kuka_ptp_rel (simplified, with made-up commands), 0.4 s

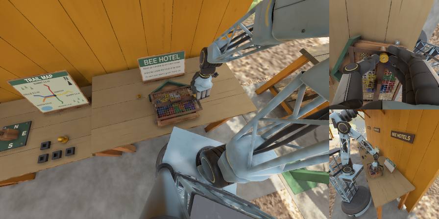R joints -36 7 -13 135 1 40 161, 433 162 145, -4 -3 -100, -75 -65 5, 23, tips 0 -24 176, 30 18 177, 0 22 178, -30 20 177. Torso joints 452. Base. Camera -3 224 760, 39 14 -91, 34 -94 0

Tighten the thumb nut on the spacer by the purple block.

PTP_REL {A1 2.14, A2 -0.77, A3 3.12, A4 0.36, A5 -2.52, A6 -0.39, A7 -25.67}
GRIP(28.3)
SET_thumb({thumb_x 0.0, thumb_y -3.1, thumb_z 0.3})
SET_index({index_x 0.0, index_y 3.8, index_z 0.0})
SET_middle({middle_x 0.0, middle_y 2.9, middle_z 0.1})
SET_ring({ring_x 0.0, ring_y 4.5, ring_z 0.0})
